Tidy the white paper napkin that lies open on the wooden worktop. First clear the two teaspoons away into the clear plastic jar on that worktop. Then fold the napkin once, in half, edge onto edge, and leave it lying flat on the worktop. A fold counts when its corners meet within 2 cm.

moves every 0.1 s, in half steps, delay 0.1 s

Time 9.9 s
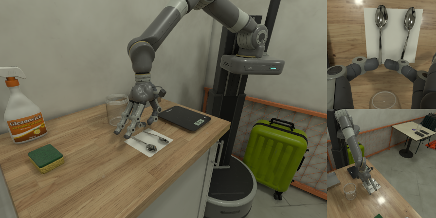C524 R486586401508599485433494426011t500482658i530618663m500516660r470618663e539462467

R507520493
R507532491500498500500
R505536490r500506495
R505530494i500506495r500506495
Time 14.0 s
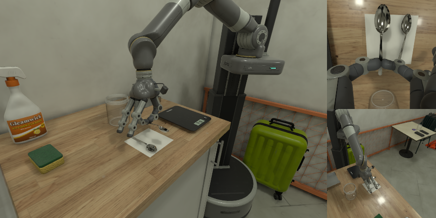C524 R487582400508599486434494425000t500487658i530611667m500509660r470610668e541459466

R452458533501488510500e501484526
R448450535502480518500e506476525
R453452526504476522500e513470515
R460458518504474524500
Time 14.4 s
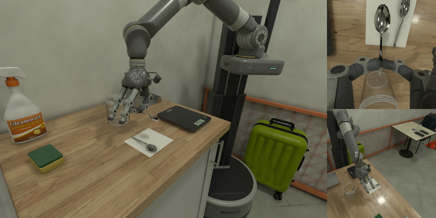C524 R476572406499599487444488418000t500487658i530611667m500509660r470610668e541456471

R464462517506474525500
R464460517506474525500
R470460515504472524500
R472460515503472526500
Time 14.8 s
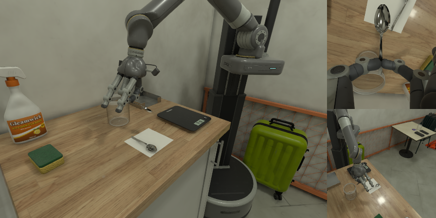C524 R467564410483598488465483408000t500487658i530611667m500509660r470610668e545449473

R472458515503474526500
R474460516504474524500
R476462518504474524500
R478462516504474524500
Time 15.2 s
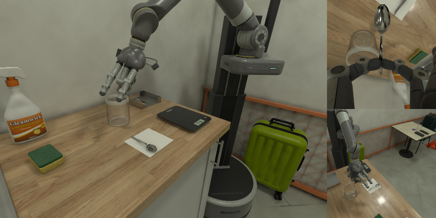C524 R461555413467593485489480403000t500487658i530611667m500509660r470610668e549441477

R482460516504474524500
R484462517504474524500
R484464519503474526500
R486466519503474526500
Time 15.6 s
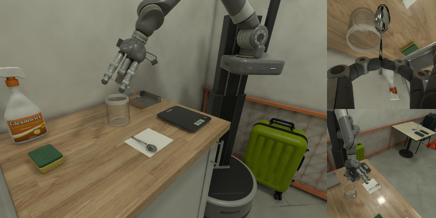C524 R456546417454586479513483402000t500487658i530611667m500509660r470610668e554434482

R488464519504472524500
R488466519504472524500
R490468521504474524500
R492474519504476524500
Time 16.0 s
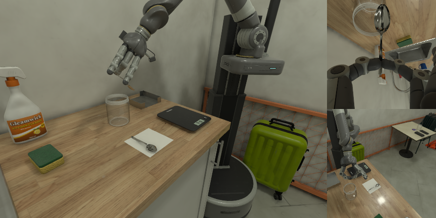C524 R453538421443576470536490407000t500487658i530611667m500509660r470610668e559429486

R492486517501478526500
R495498512497482526500
R493512505494488523500e514504441
R492526501489494525500e496520441
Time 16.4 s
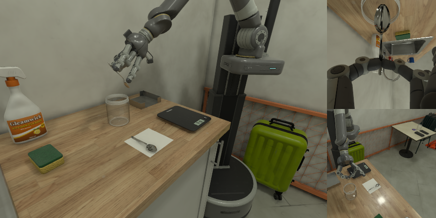C524 R452536424435565460551498414000t500487658i530611667m500509660r470610668e565426482

R488540503487498527500e482534440
R490562497487498527500e462554442
R494584497485500527500
R500590502488502523500
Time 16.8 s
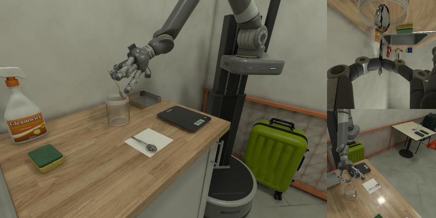C524 R450547423426547453553499416000t500487658i530611667m500509660r470610668e561433470

R504582504493500513500
R506562503495500506500
R504542500
R502522498500500502500
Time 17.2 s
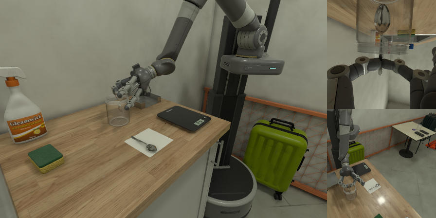C524 R450562424422538451553499415000t500487658i530611667m500509660r470610668e550447464

hold
hold
hold
R500500500t500502499m500496498
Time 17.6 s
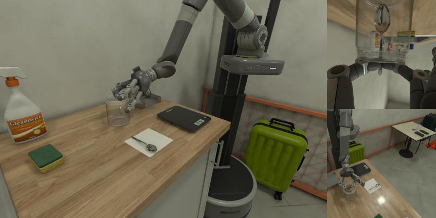C524 R450564424421537451553500415000t500487658i530611667m500509660r470610668e549450463

Rt500501499m500499499
Rt500499500m500501500
Rt500498500m500502500
Rt500496500m500504500
Rt500495500m500505500
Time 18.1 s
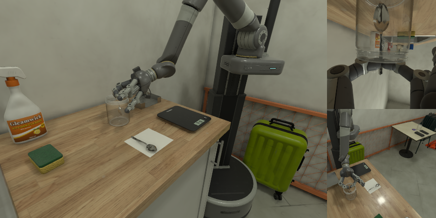C524 R450564424421537451553500415001t500486658i530611667m500510660r470610668e549450463

Rt500495500i500506495m500506500r500507495
Rt500497500i500510493m500504500r500510492
Rt500499500i500511492r500511491
Ri500508494r500508493
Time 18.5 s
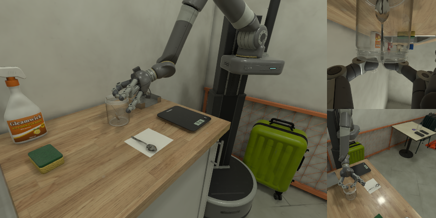C524 R450564424421537451553500415011t500481658i530619662m500516660r470617663e549450463

Rr500506496
Ri500502498
hold
hold
R511484507499504492500i500503497
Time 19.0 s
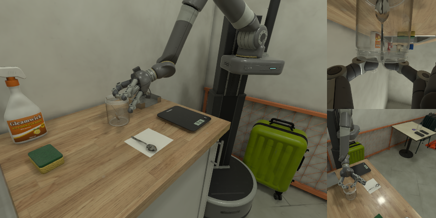C524 R450564424421537451553500415011t500481658i530623659m500516660r470624657e549450463

R523466510497510486500
R529458509498516480500
R530464499496520476500
R524480484497522472500
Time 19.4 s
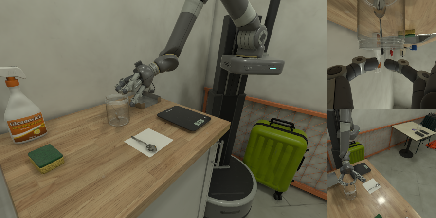C524 R454558426422544456547494412011t500481658i530622659m500516660r470624657e555441464

R519496474497522470500
R515502467495522471500
R513506465495522471500
R511506465497522472500
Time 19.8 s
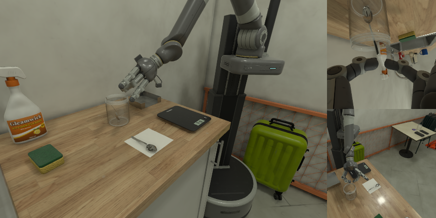C524 R459556421427559467529482406011t500481658i530622659m500516660r470624657e564435461

R511504465497522472500
R514504463497522470500
R513504467495522469500
R515506467495522471500
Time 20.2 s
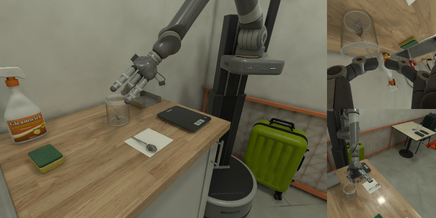C524 R462558414437574476508476403011t500481658i530622659m500516660r470624657e568435455

R513506467497522472500
R513504465497520472500
R513506465495520471500
R513510467495522471500
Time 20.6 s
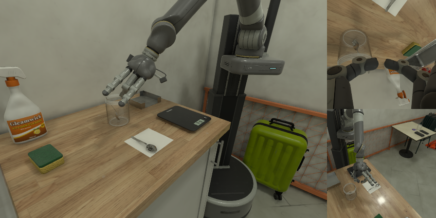C524 R465559406451586483486473405011t500481658i530622659m500516660r470624657e570439448

R513516469497522470500
R513524471497522472500
R513530473495522471500
R513540475493522471500
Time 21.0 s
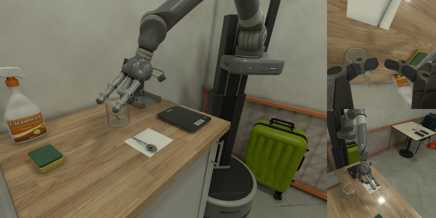C524 R469563399468594488464476410011t500481658i530622659m500516660r470624657e567446443

R512548479495520471500
R514554479495520471500
R512554479495522471500
R514554481495520473500
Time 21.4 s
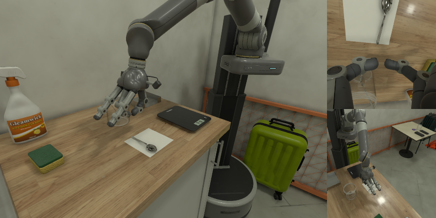C524 R472574394488599488445483418011t500481658i530622659m500516660r470624657e558458441

R512550483494518475500
R509538487496514481500
R505526492497510488500
R505512494
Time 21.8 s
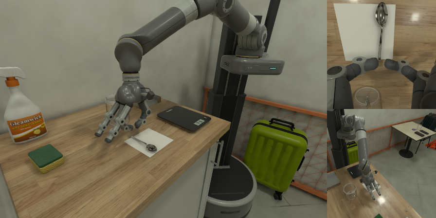C524 R475584390505599486432493427011t500481658i530622659m500516660r470624657e551472441

R502502498498502498500
hold
R500500502
R500504500500498500500
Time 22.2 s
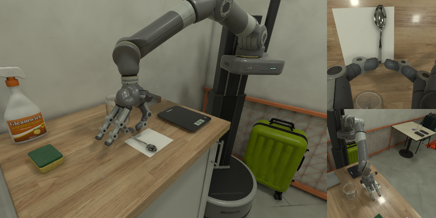C524 R476586389507599485430494429011t500481658i530622659m500516660r470624657e550475441

R505518494500496500500
R509536491500496500500
R507540491
R505532494500498502500
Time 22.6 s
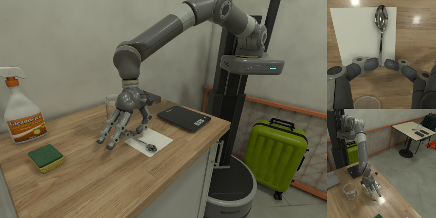C524 R477590388508599485431494428011t500481658i530622659m500516660r470624657e549477440

R502516498
hold
R500500500
hold
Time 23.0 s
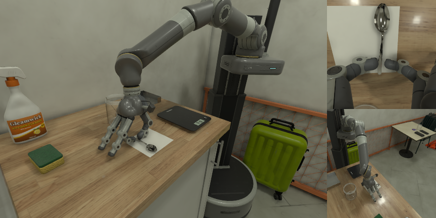C524 R477594388507599485432494427011t500481658i530622659m500516660r470624657e549480440

Rt500505500i500502498m500496500
Rm500495500
R500502500t500505500m500495500
Rt500504500i500503497m500495500
Rt500504500m500495500
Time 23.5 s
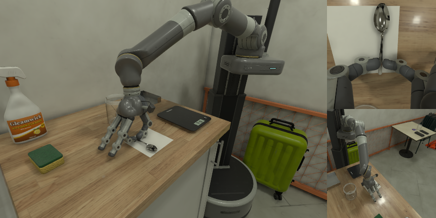C524 R477595388507599485432494427002t500486658i530621660m500511660r470624657e549480440

Rt500501500
Rt500501498i500503497m500497497r500499501
Rt500501498i500500499m500496496r500495504
Rt500503498i500499501m500494496r500493506
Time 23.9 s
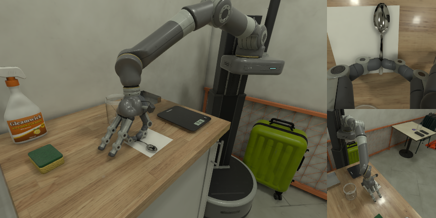C524 R477595388507599485432494427000t500487658i530620661m500510660r470624658e549480440

Ri500498501r500493506
Rm500495498r500493506
Ri500499500r500495503
Ri500495504r500499501
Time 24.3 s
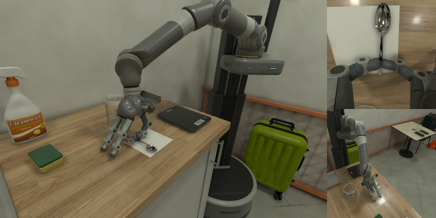C524 R477595388507599485432494427000t500487658i530617663m500509660r470616664e549480440

R502498500i500494505r500501499
R502486500
R500470500i500498501
R500456500e510476497
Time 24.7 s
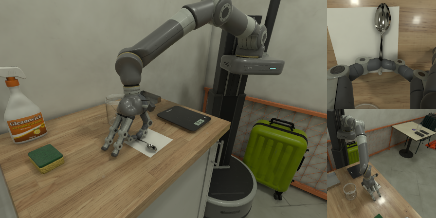C524 R477593388507599485432494427000t500487658i530612667m500509660r470614666e549479440

R500454500
R502462500i500499500
R500472500
R500486502
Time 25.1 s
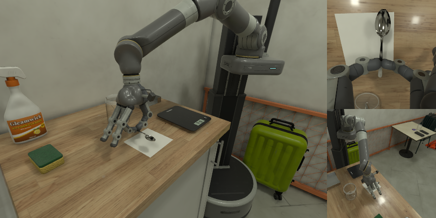C524 R477584388507599485432494427000t500487658i530611667m500509660r470613667e551473440

hold
R500500500500500498500
hold
hold
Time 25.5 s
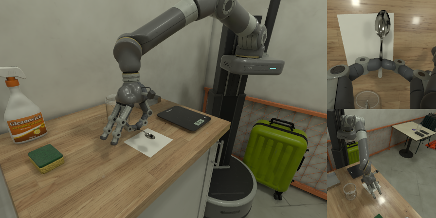C524 R477583388508599485432494427000t500487658i530610668m500509660r470613667e551473440

R488486515500498502500
R477470530500496504500
R466456541501490510500
R464452543504484517500
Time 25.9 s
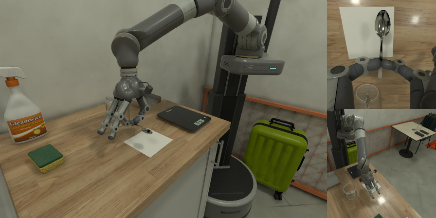C524 R474579392506599485434493425000t500487658i530610668m500509660r470613667e551471442

R466454535506478521500
R471458525506476523500
R474460524508476525500
R478460524508476525500
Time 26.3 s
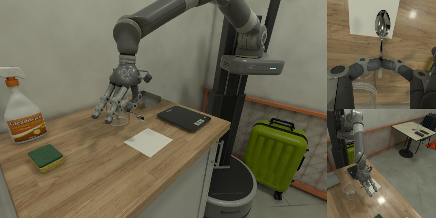C524 R466569399492599489449486415000t500487658i530610667m500509660r470613667e553462445

R480462522506476525500
R480460520506476525500
R482462520508476525500
R486462523508476525500
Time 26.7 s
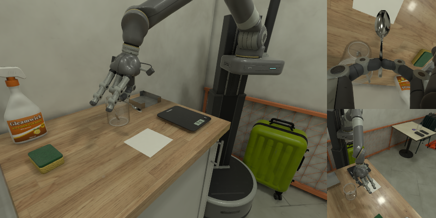C524 R460560404475596490469482407000t500487658i530610667m500509660r470613667e559451447

R488462523506476525500
R488462523506474525500
R488464523506476525500
R490464523506476525500
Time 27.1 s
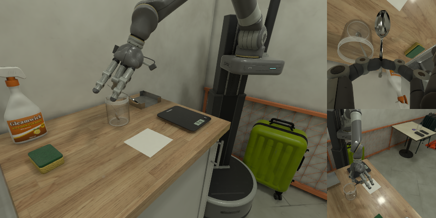C524 R457551409459590487492482402000t500487658i530610667m500509660r470613667e564442451

R492464523508476525500
R493464525506476525500
R496466524506476525500
R496468524506476525500
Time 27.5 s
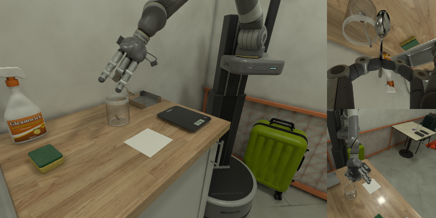C524 R455543414445582481514487402000t500487658i530610667m500509660r470613667e569433457

R498470524506476525500
R497474526506478525500
R498486522503480526500
R494502516499482528500
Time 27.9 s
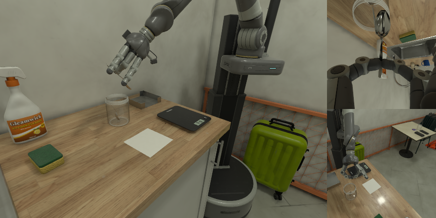C524 R454537420434571474533496406000t500487658i530610667m500509660r470613667e571427466

R491526509495488532500e470514519
R490548503491494533500e456534496
R490568499487498533500e444554476
R492582495487500531500e435572469
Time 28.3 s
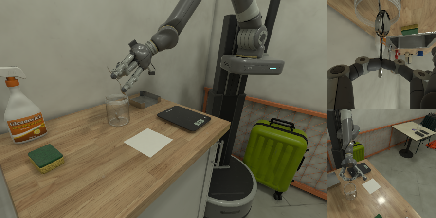C524 R451543421422552465541500409000t500487658i530610667m500509660r470613667e565430470

R498584500490500523500e438574472
R504576502495500514500e450564479
R506558503497500506500e465548487
R504538500
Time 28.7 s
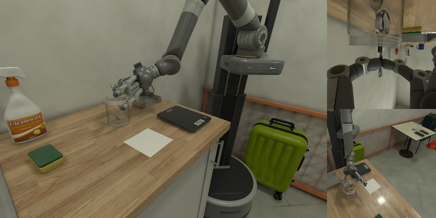C524 R451560421416538463541500409000t500487658i530610667m500509660r470613667e552444464

R500518500
R500506500
hold
hold
Rt500502499m500498499r500502499
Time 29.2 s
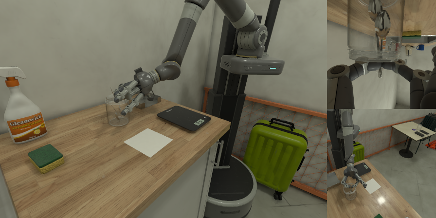C524 R451564421415538462541500409000t500487658i530610667m500509660r470613667e550449463

Rt500500501m500499500r500501500
Rt500498500m500502500
Rt500497500m500503500
Rt500495500m500505500
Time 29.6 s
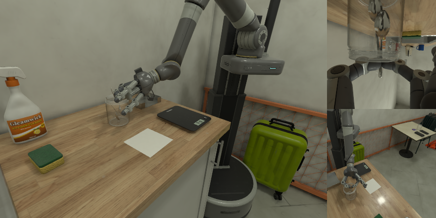C524 R451564421415538462541500409000t500487658i530610667m500510660r470613667e550449463

Rt500495500i500506496m500506500r500505496
Rt500497500i500510493r500507495
Ri500510493r500506495
Ri500509493r500505495
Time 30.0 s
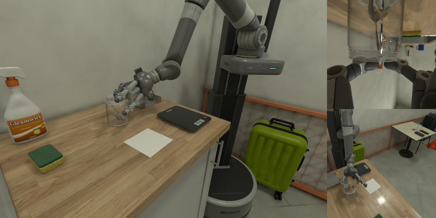C524 R451564421415538462541500409010t500482658i530617663m500515660r470616664e550449463

Rr500507494
hold
Ri500502498r500505496
hold
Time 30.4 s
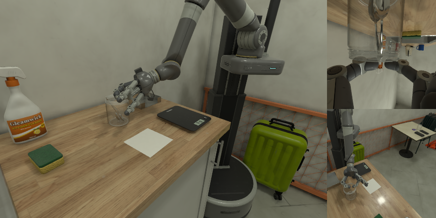C524 R451564421415538462541500409011t500482658i530624657m500516660r470624657e550449463

hold
R510488503502498498500
R519474508505496494500
R529460513505496490500
R533456515507496491500
